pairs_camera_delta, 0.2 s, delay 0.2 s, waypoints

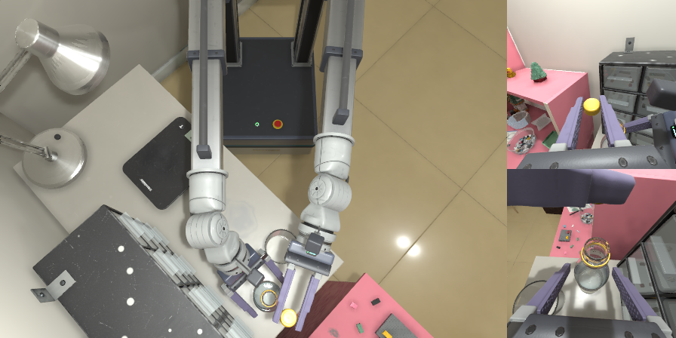R 30 271 800, 47 68 56, -73 65 -18, 80. L 63 270 676, -32 95 -3, -95 -31 9, 30. Camera 974, 0 -28 -96

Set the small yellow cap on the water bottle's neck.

R: position x=+3 y=+2 z=+0 rotation rx=-0.6 ry=+0.4 rz=-0.2 grip=-33 | L: position x=+0 y=+0 z=+0 rotation rx=-0.1 ry=-0.5 rz=+0.2 grip=-12
